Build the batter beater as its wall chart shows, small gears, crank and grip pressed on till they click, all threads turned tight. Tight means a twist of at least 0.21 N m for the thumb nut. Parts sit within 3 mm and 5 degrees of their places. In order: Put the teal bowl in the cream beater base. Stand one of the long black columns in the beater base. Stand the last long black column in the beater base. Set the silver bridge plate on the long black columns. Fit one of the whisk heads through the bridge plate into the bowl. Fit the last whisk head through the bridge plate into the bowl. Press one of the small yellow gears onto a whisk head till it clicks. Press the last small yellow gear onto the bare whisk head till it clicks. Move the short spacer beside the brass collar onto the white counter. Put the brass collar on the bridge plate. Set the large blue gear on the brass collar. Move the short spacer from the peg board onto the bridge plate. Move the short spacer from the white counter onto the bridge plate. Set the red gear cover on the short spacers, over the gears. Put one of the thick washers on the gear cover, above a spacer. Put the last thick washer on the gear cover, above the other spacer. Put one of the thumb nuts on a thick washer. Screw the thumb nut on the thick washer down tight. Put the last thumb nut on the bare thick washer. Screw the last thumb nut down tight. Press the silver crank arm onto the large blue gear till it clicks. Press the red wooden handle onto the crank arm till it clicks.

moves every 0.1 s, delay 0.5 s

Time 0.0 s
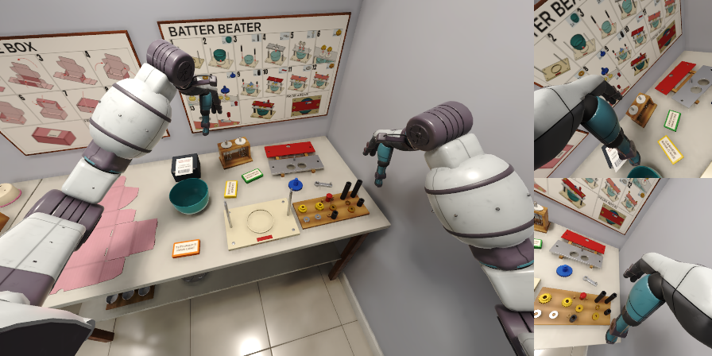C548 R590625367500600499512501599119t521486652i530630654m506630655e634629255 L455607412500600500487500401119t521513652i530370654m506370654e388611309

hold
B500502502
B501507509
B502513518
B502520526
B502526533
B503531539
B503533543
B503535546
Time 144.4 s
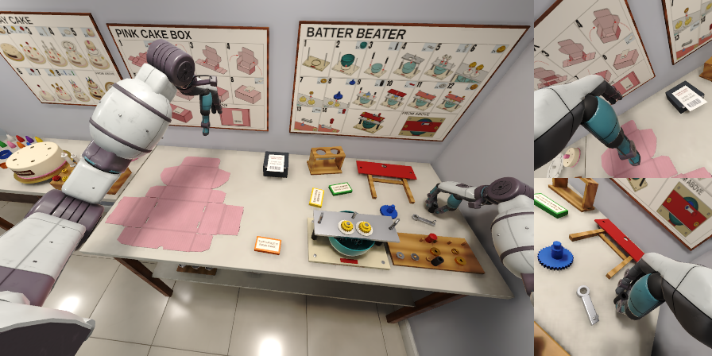C548 R678686368500600500485500599010t521541653i534572655m509571654e641629241 L455607412500600500487500401119t521513652i530370654m506370654e388611309

Rt500499500i500501500m500501500
Rt500497500i500503500m500503500
Rt500492500i500509500m500510500
Rt500491500i500511499m500512500
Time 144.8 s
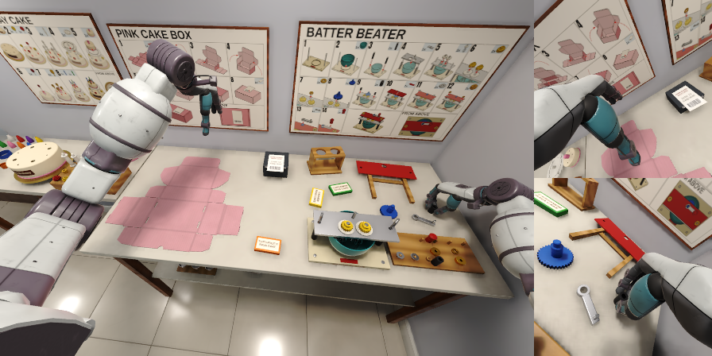C548 R678687369500600500485500599013t521539653i534574655m509572654e641629241 L455607412500600500487500401119t521513652i530370654m506370654e388611309

Rt500494500i499508499
Rt500498500i499503500
Rt500501500
R500499500
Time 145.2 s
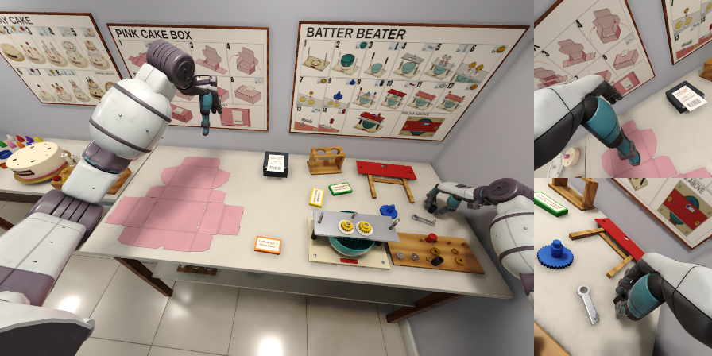C548 R678687369500600500485500599018t521537653i534576655m509574654e641629241 L455607412500600500487500401119t521513652i530370654m506370654e388611309

R500493500
R500485500
R500479500
R500478499
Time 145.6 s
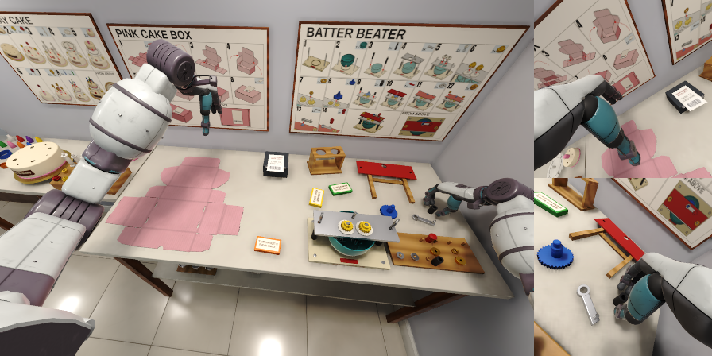C548 R678687369500600500485500599035t521530653i533585655m509585654e641629241 L455607412500600500487500401119t521513652i530370654m506370654e388611309

R500479499
R500482500
R500487501
R500492500
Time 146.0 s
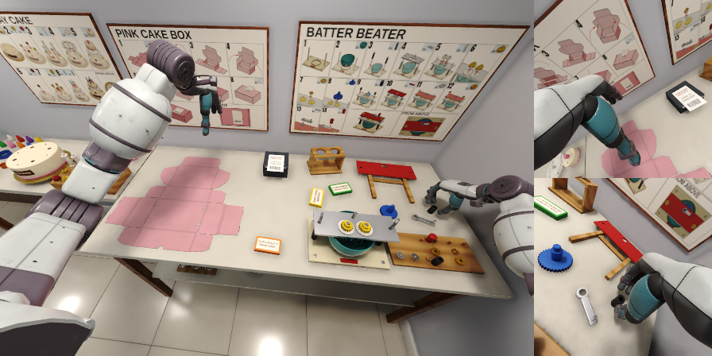C548 R678681369500600500485500599034t521531653i533585655m509585654e642627240 L455607412500600500487500401119t521513652i530370654m506370654e388611309

R500496500
hold
hold
hold
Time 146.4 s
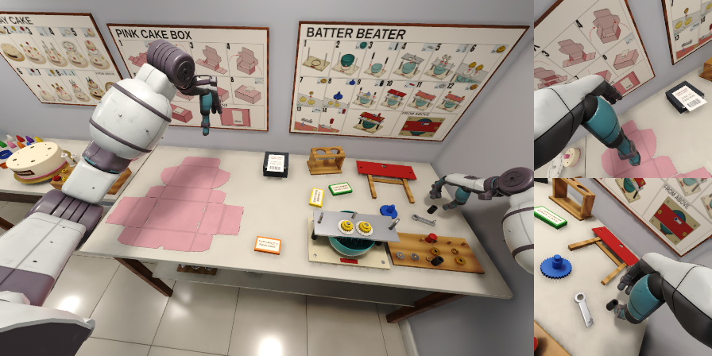C548 R678674369501600500485500599034t521531653i533585655m509585654e644625239 L455607412500600500487500401119t521513652i530370654m506370654e388611309

hold
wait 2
Rt500499501i500502501m500499500
Rt500489502i498513502m499490495
Rt500474502i496529502m498477475
